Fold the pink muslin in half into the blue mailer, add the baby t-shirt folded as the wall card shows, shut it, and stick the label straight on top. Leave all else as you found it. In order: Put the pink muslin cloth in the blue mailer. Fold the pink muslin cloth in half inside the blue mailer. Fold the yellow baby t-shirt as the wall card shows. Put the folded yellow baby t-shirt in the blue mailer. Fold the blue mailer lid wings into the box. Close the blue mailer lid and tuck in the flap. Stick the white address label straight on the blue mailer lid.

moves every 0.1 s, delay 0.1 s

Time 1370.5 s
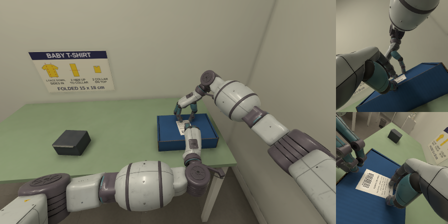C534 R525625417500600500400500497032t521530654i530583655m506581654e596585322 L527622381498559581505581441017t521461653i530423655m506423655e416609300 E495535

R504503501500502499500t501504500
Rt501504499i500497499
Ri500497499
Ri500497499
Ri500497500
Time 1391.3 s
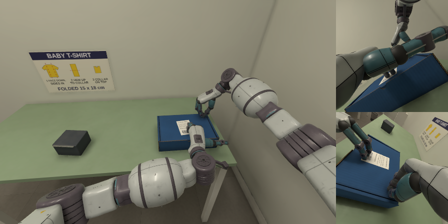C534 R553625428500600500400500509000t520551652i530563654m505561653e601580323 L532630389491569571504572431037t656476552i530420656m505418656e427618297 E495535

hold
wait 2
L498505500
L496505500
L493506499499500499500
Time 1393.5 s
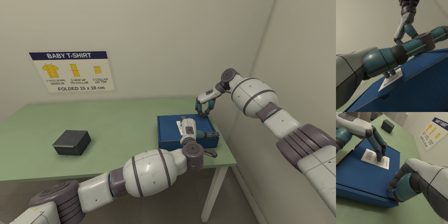C534 R553625429500600500400500509000t520551652i530563654m505562653e601580323 L524630404492569572504572431035t656476552i530422654m505420655e424615299 E495535

L496507517
L497507516m500503500
L497507515
L497507513
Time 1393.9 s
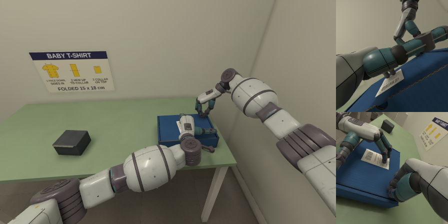C534 R553625429500600500400500509000t520551652i530563654m505562653e601580323 L523630409492569572505572431035t656476552i530422654m505420655e424614300 E495535

L497507511
L498507508
Lm500502500
hold
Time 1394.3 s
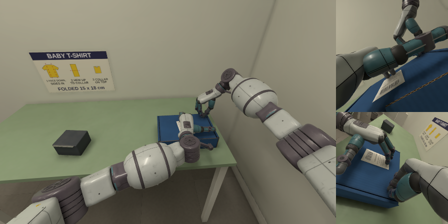C534 R553625429500600500400500509000t520551652i530563654m505562653e601580323 L523629412492569572504572431034t656476552i530422654m505421654e425613300 E495535

Li500501500m500499500
hold
L497507504
L495506504
L491506504498500499500m500501500
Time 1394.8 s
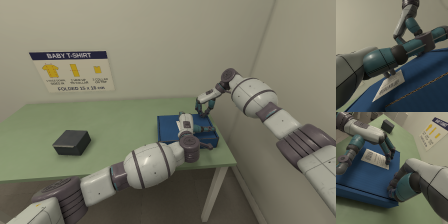C534 R553625429500600500400500509000t520551652i530563654m505562653e601580323 L522630412492569572505572431035t656476552i530422655m505420654e425613300 E495535

L488506503498499498500
L488506500
L491506497m500501500
L495506493499500499500m500501500
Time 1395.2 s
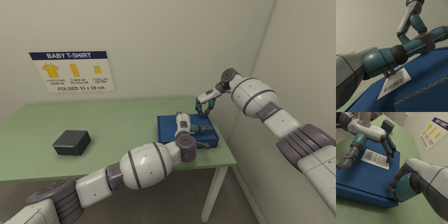C534 R553625428500600500400500509000t520551652i530563654m505562653e601580323 L518630411493570571506572430037t656476552i530420655m505418655e421614299 E495535

L499506489m500501500
R500508500 L501505487i499504499
L502506487
L503505487m500502499
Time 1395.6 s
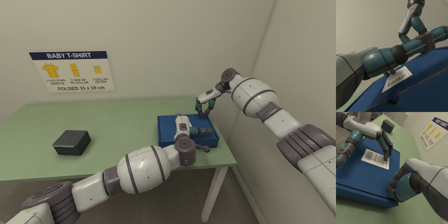C534 R553625428500600500400500509000t520551652i530563654m505562653e601580323 L518630407494570571507571430038t656476552i530420655m505416656e420615297 E495535

L503505486
L502505486
L502505486m500501500
L503505486
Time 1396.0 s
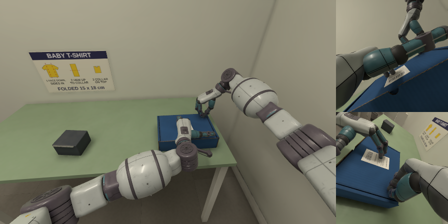C534 R553625428500600500400500509000t520551652i530563654m505561653e601580323 L520630400494570571507571430038t656476552i529420655m505416656e419618294 E495535

L502505487i500503500
L502505487
L502505487
L503505486i500505499
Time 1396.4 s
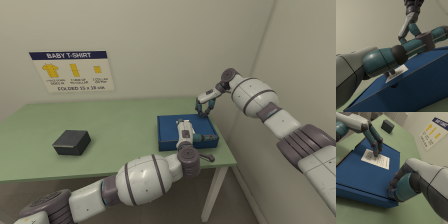C534 R553625428500600500400500509000t520551652i530563654m505562653e601580323 L521630394494570571507571430039t656476552i530419656m505415656e419620292 E495535

L502505486
L502505487
L502505489
L502505491
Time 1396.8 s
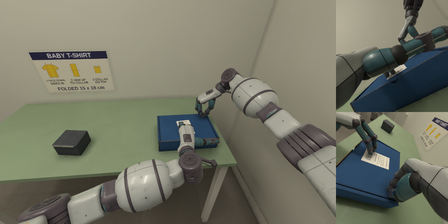C534 R553625428500600500400500509000t520551652i530563654m505561653e601580323 L522630389494570571507571430039t656476552i530419656m505415656e418621291 E495535

L501505493
L501505496
hold
hold
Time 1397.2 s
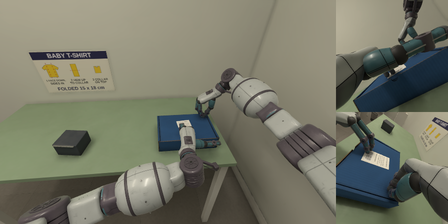C534 R553625428500600500400500509000t520551652i530563654m505561653e601580323 L522631387494570571507572430039t656476552i530419656m505415656e418622290 E495535

R500497501 L500494499
R500487501 L499483497
R500478500 L497476495i500503499m500498500
R500475497 L495476492m500498501e494492505
